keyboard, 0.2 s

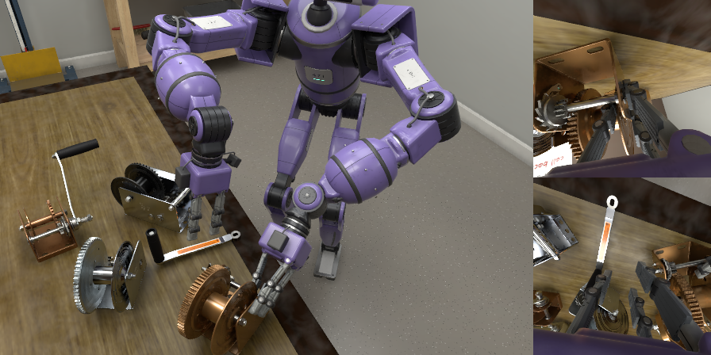R -148 747 745, -16 98 -12, 51 -2 -86, 40. L -21 818 581, -48 53 -70, 82 0 -57, 19. Camera 907, 0 64 77, 100 -1 0

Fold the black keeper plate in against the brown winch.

R> d8 f10 w28 i3 e2 l4 L> d1 w1 e5 x19
